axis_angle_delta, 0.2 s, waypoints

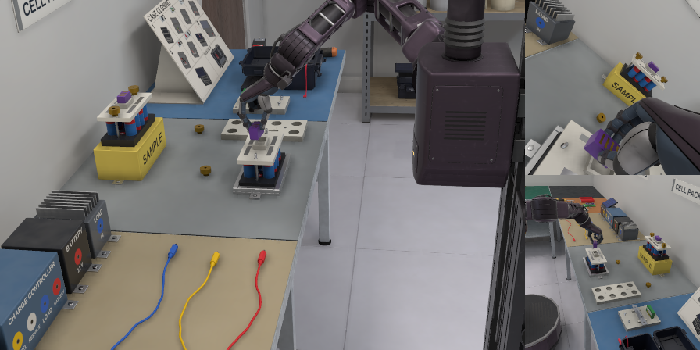R 465 -221 924, 0 0 -100, 99 -13 0, 13, tips 12 27 103, 20 53 105, 4 52 105, -9 35 47, -18 35 43. Base. Camera 158 1213 1562, 18 -87 -46, -98 -18 -5

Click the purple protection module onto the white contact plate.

position: -0.3 -2.6 -0.8; rotation: 0.01 0.00 1.00 6.0; gripper: 0.0; thumb: 0.6 4.0 -2.6; index: -0.3 -2.3 -1.1; middle: -0.1 -2.2 -1.2; ring: 0.0 0.0 0.0; little: 0.1 -0.1 0.1
base: 0.0 0.0 0.0
